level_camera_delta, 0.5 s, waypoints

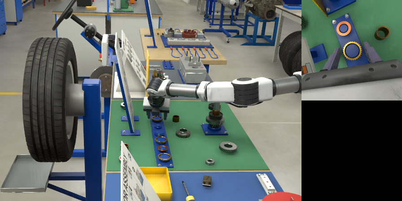R 55 717 1548, 6 82 57, 99 0 -11, 62. Base. Camera 748, 1 38 92, 100 -4 0

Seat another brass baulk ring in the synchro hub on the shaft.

R500500500500500500477
